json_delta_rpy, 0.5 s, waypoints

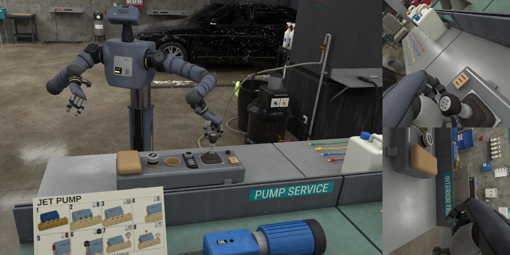R 602 -14 321, 56 -19 -81, 32 95 0, 34, tips 15 13 124, 15 81 125, 7 43 74, -10 40 66, -22 39 60. L 431 654 235, -1 1 -100, 35 -94 -1, 23, tips 16 -20 124, 16 -72 125, 7 -45 63, -11 -43 56, -22 -41 51. Base. Camera 1851 966 914, -88 -26 -40, -31 95 4

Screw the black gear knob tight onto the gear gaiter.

{"right": {"position": {"x": 0.0, "y": -0.3, "z": -0.1}, "thumb": {"thumb_x": 0.0, "thumb_y": -0.4, "thumb_z": 0.0}, "index": {"index_x": 0.2, "index_y": 0.6, "index_z": 0.0}, "middle": {"middle_x": 0.0, "middle_y": 0.0, "middle_z": 0.1}, "ring": {"ring_x": 0.0, "ring_y": -0.1, "ring_z": -0.1}, "little": {"little_x": 0.0, "little_y": 0.1, "little_z": -0.2}}, "left": {"position": {"x": 0.9, "y": 0.9, "z": -3.9}, "rotation": {"roll": 0.1, "pitch": -0.1, "yaw": -40.2}, "grip": 0.08, "thumb": {"thumb_x": 2.7, "thumb_y": -25.0, "thumb_z": -7.0}, "index": {"index_x": 2.6, "index_y": 25.2, "index_z": -8.3}, "middle": {"middle_x": 0.0, "middle_y": 0.0, "middle_z": -0.1}, "ring": {"ring_x": -0.2, "ring_y": -0.3, "ring_z": -0.3}, "little": {"little_x": 0.6, "little_y": 0.5, "little_z": 0.6}}}
